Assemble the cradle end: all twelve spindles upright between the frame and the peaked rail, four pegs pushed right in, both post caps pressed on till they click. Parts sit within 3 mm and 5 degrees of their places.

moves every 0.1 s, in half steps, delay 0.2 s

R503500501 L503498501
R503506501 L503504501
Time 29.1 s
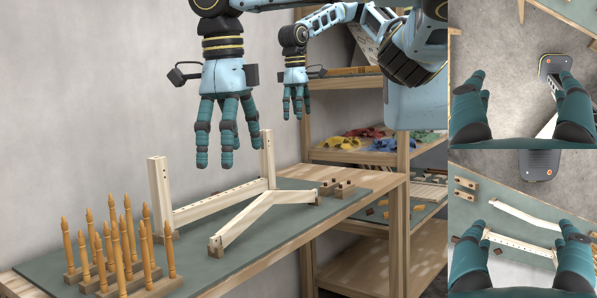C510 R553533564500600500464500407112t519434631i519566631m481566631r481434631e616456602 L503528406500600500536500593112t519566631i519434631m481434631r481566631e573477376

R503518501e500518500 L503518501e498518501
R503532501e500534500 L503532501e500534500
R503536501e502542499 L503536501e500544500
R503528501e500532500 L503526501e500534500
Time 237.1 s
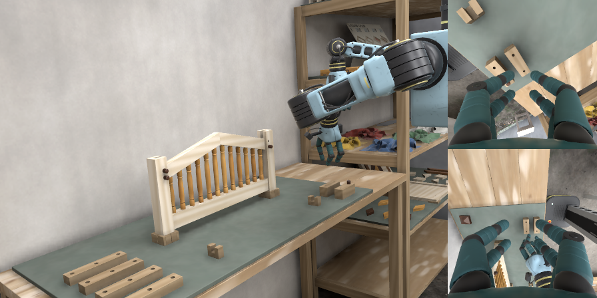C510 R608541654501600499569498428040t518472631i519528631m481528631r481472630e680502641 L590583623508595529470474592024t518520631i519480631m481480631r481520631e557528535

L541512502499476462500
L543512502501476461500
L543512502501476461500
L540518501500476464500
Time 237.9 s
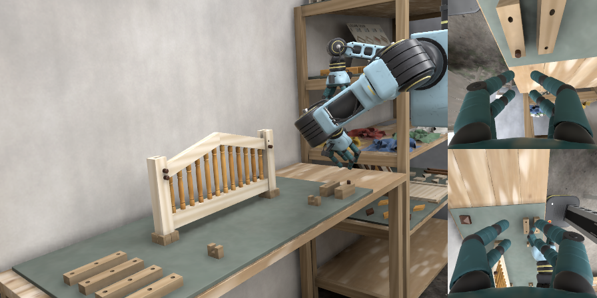C510 R608541654501600499569498428040t518472631i519528631m481528631r481472630e680502641 L606589625540584536436497577024t518520631i519480631m481480631r481520631e562540531

L501540497
hold
L499504496
hold
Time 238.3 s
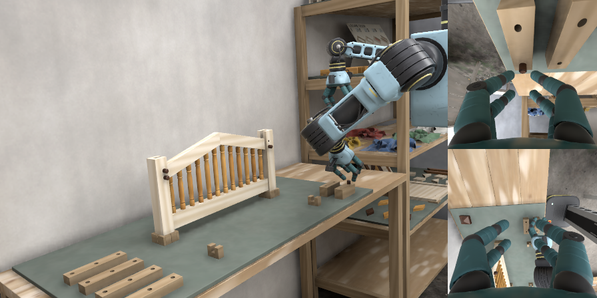C510 R607541654501600499569498428040t518472631i519528631m481528631r481472630e680502641 L608600625543582538433500575024t518520631i519480631m481480631r481520631e565545530

hold
L499500498t500495500i500504500m500504500r500496500
L499502498
L499504496t500495500i500504500r500496500
L499502496t500495500i500504500m500504500r500496500
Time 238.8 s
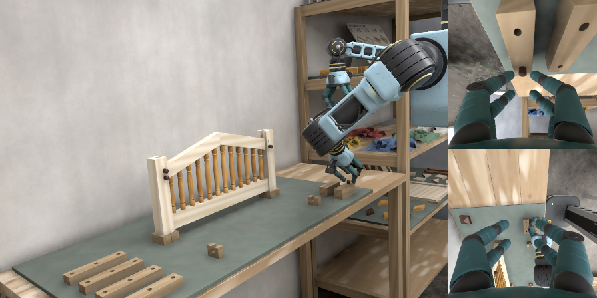C510 R607541654501600499569498428040t518472631i519528631m481528631r481472630e680502641 L608601625543582539433500575022t518519631i519481631m481481631r481520631e565546530

Lt500495500i500504500r500496500
Lt500495500i500504500m500504500r500496500
Lt500501500i500499500m500504501r500496500
Lt500501500r500496500
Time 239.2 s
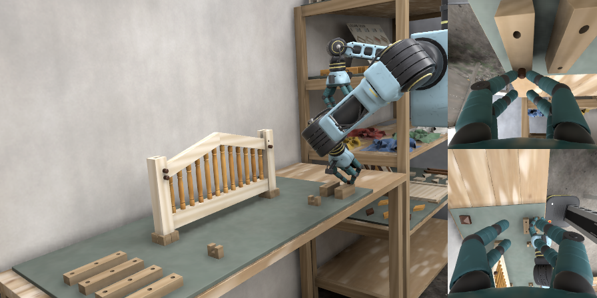C510 R608541654501600499569498428040t518472631i519528631m481528631r481472630e680502641 L608602625543582539433500575011t518513631i519485631m481485631r481514631e565546530

Lm500504500r500496500
Lm500505500r500496500
Lm500505500r500496500
Lm500505500r500496500
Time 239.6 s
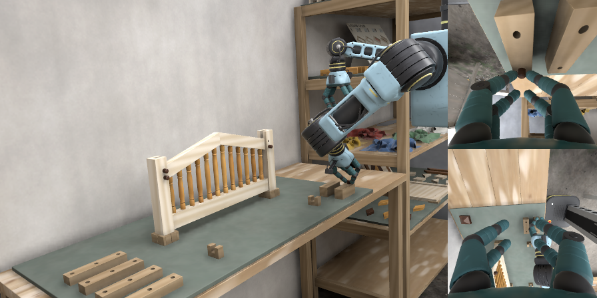C510 R608541654501600499569498428040t518472631i519528631m481528631r481472630e680502641 L608602625543582539433500575012t518513631i519485631m481489631r481510631e565546530

Lt500496499i500504499m500503498r500497499
Lt500493498i500508498m500507497r500493497
Lt500495498i500507498m500505497r500495497
L501496497
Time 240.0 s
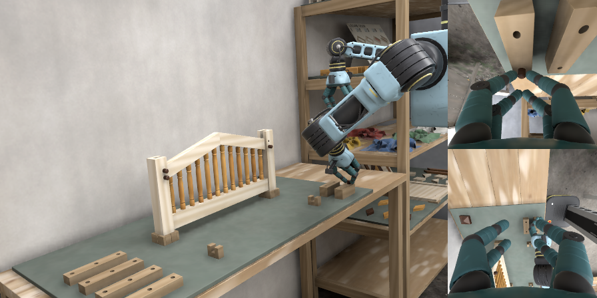C510 R607541654501600499569498428040t518472631i519528631m481528631r481472630e680502641 L608602625543582539433500575011t518512631i519485631m481493631r481507631e565546530

Lm500505498r500495498
L501494497t500496499i500507498
L499494498m500506498r500494498
L499492496t500495498m500506497
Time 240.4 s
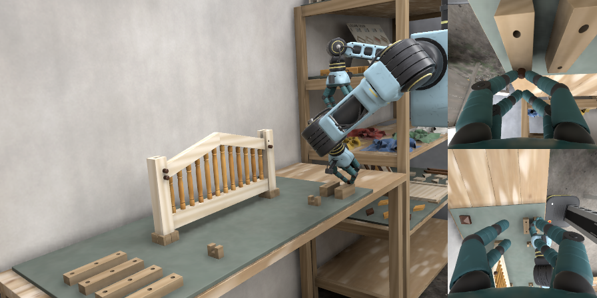C510 R607541654501600499569498428040t518472631i519528631m481528631r481472630e680502641 L608601625543582539433500575009t518511631i519486631m481494631r481506630e565546530

L499490496r500494497
L501488496i500508497m500507497
L501484497r500493497
L499478498
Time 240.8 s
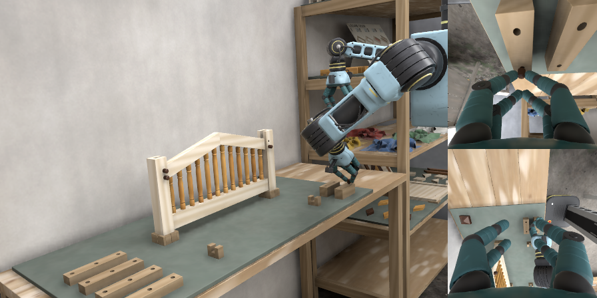C510 R608541654501600499569498428040t518472631i519528631m481528631r481472630e680502641 L608600625543582539433500575009t518511631i519486631m481494631r481506631e565545530

L499460498t500495498i500509497
L499442496
L494434496499504504500m500508496
L486434496500508513500t500494498i500510496m500509496r500491496
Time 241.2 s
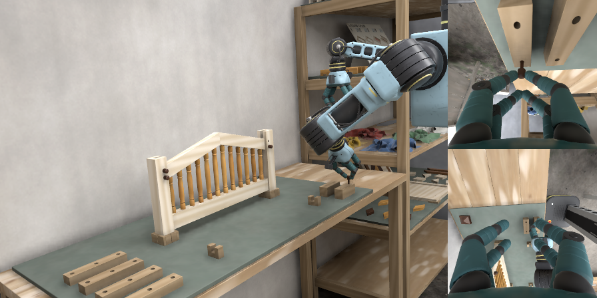C510 R608541654501600499569498428040t518472631i519528631m481528631r481472630e680502641 L608596625542582539433499574008t518511631i519486631m481494631r481506630e564544530

L475452494500516523500t500493497i500512495m500510495r500490495
L466468493500520530500t500492497i500513495m500511495r500489495
L461480492499524534500
L461484492500524536500
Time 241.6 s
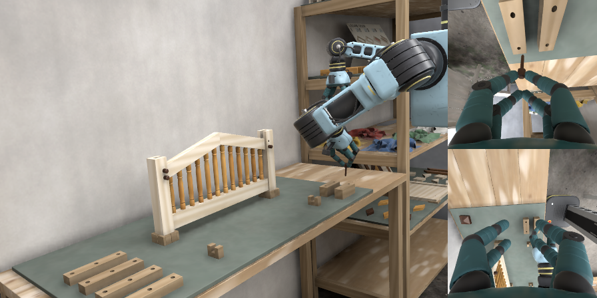C510 R607541654501600499569498428040t518472631i519528631m481528631r481472630e680502641 L605585624538585537437495577008t518511631i519486631m481494630r481506630e560539531

L461484492500526536500
L461484491500524536500
L461484491500524536500
L461484491501524538500
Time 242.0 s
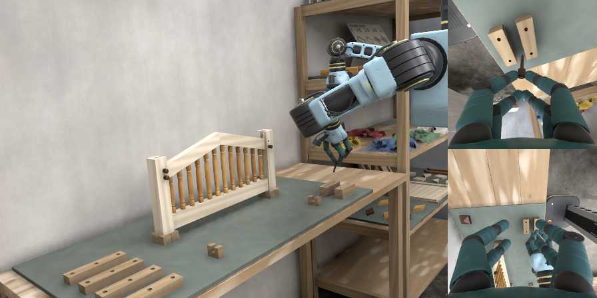C510 R607541654501600499569498428040t518472631i519528631m481528631r481472630e680502641 L598582623524592532452482586008t518510631i519486631m481494630r481506630e558533533

L461484492501524538500
L459484493500524536500
L461484492500524536500
L461484491500524536500
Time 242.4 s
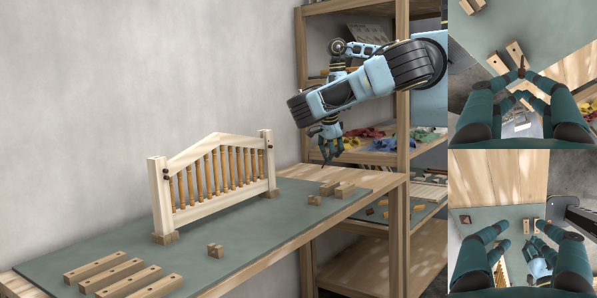C510 R607541654501600499569498428040t518472631i519528631m481528631r481472630e680502641 L590580622507595530471473592008t518510631i519486631m481494630r481506630e556527535

L461484491500524536500
L461486491500524536500
L460486489501524538500
L459484491501524538500
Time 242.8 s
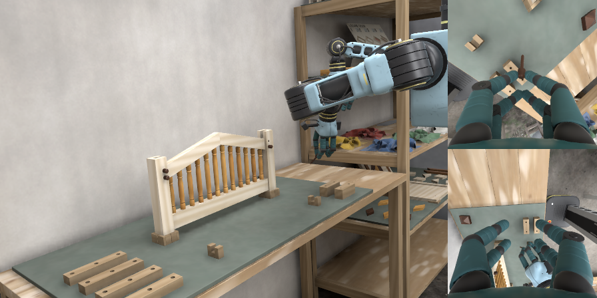C510 R607541654501600499569498428040t518472631i519528631m481528631r481472630e680502641 L582577621490595530492469595008t518510631i519486631m481494630r481506630e554522535

L461486491500524536500
L461486491500524536500
L461486491500524536500
L460486489500524536500
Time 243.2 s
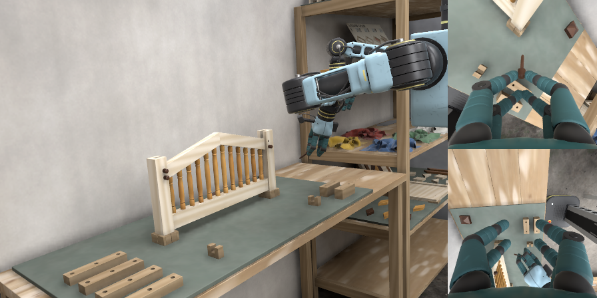C510 R607541654501600499569498428040t518472631i519528631m481528631r481472630e680502641 L575575620473590533514469594008t518510631i519486631m481494630r481506630e553518535

L460486489500524536500
L460486489500524536500
L459486491500524536500
L459488491500524536500
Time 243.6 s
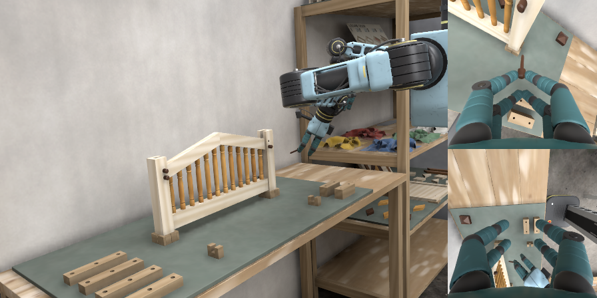C510 R607541654501600499569498428040t518472631i519528631m481528631r481472630e680502641 L567572619459583539535475590008t518510631i519486631m481494630r481506630e550514533

L459486491500524536500
L461486491502524535500
L461486491502524535500e485476482
L461488491501522534500
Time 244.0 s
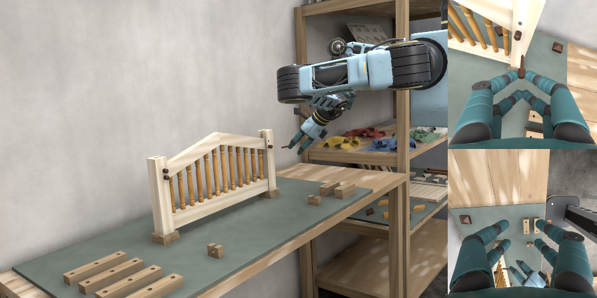C510 R607541654501600499569498428040t518472631i519528631m481528631r481472630e680502641 L559570618448572546553485583008t518510631i519486631m481494630r481506630e548511530

L461490499501516527500i500514494m500512494
L465492508500510517500
L477496508499506509500
hold
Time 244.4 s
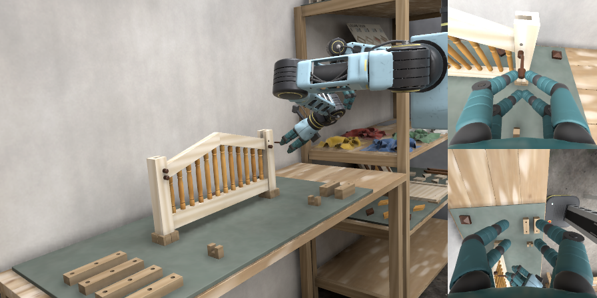C510 R607541654501600499569498428040t518472631i519528631m481528631r481472630e680503640 L551567617441560554566497575008t518510631i519487631m481494630r481506630e545507527

hold
hold
L499498503503496501500
L496498506503494501500
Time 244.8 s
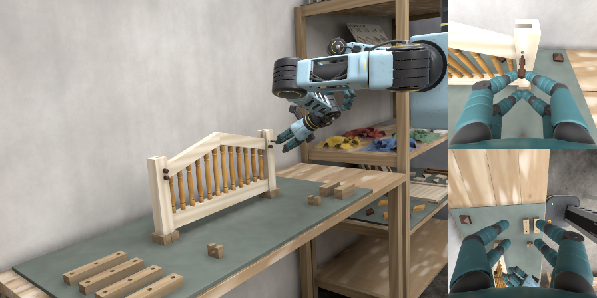C510 R607541654501600499569498428040t518472631i519528631m481528631r481472630e680503640 L549567618440558556568500573008t518511631i519487631m481494630r481506630e545507526

L494498508
L494500506
L494500506
L491500505
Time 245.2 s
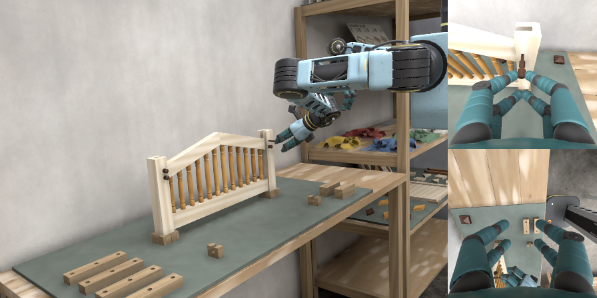C510 R607541654501600499569498428040t518472631i519528631m481528631r481472630e680503640 L548567620439557555566500575008t518511631i519487631m481494630r481506630e546507528

L493498505
hold
L499498498
hold
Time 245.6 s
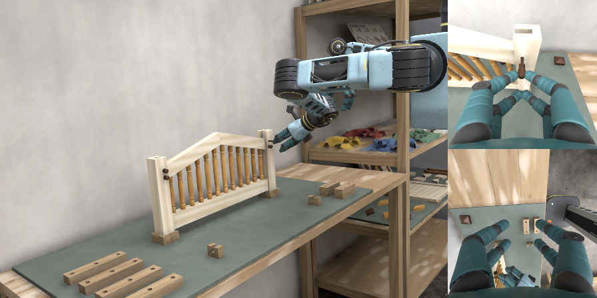C510 R607541654501600499569498428040t518472631i519528631m481528631r481472630e680503640 L546567621439557555566500575008t518511631i519487631m481494630r481506630e546507528

hold
L496498501
L493496505
L491496505
L489496506
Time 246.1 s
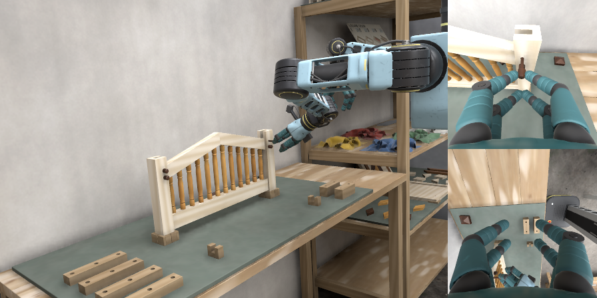C510 R607541654501600499569498428040t518472631i519528631m481528631r481472630e680503640 L546567621439557555566500575008t518511631i519487631m481494630r481506630e546507528

L486498509
L485498512
L484498514
L486498514
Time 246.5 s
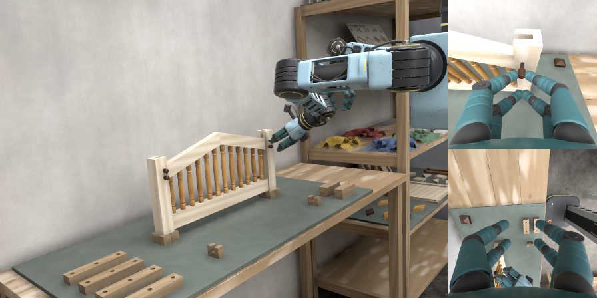C510 R607541654501600499569498428040t518472631i519528631m481528631r481472630e680503640 L544566623439557555566500575008t518511631i519487631m481494630r481506630e546507529

hold
L499498498
hold
L501498496501500502500
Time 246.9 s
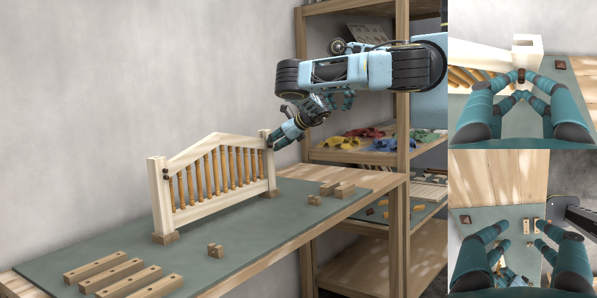C510 R607541654501600499569498428040t518472631i519528631m481528631r481472630e680503640 L541566626439557555566500575008t518511631i519487631m481494630r481506630e547508530

hold
hold
hold
Rt500494500i500506500m500506500r500493500 Lt500494498i500510496m500509496r500491496
